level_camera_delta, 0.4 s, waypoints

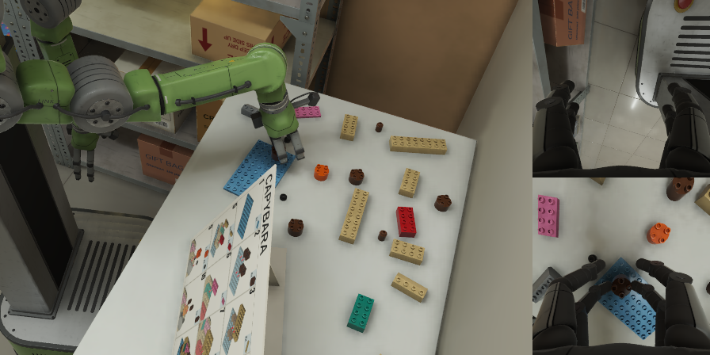R 103 969 839, 24 97 8, 30 1 -95, 42, tips 18 -29 147, 18 29 147, -18 21 146, -18 -21 146. L -425 1330 1090, -6 99 13, -10 13 -99, 126, tips 18 74 147, 18 -74 147, -18 -74 147, -18 74 147. Base. Camera 1815, 5 79 61, 100 -6 0

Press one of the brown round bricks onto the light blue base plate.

R499509501500500500501t500500500i500500500m500485495r500515495 L500500500
